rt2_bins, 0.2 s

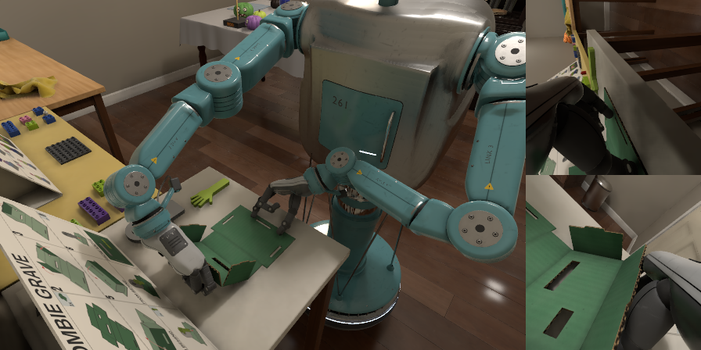R 634 -56 795, 0 -1 -100, 0 100 -1, 28, tips 16 17 106, 16 77 107, 6 44 75. L 401 -61 771, 75 0 -67, 0 100 -1, 44, tips 10 -6 124, 12 -88 125, 6 -44 74. Base. Camera 805 279 1337, -59 -52 -62, -66 76 -1

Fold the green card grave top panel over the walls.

0 128 128 128 128 128 128 179 129 127 128 128 128 128 128 128 128 128 128 128 128 128 128 137 132 128 128 130 128 129 128 128 128 128 128 128
